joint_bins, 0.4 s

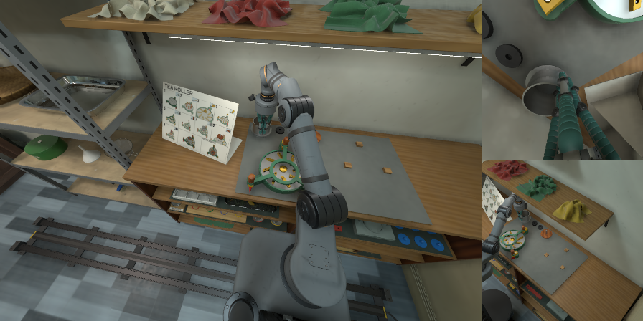R joints 4 -27 56 43 -30 99 74, 667 186 67, 0 0 -100, -99 -16 0, 7. Torso joints 691. Base. Camera 12 182 675, 58 11 -81, 18 -98 0

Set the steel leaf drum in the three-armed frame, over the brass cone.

123 135 115 128 120 145 119 0 128 128 128 128
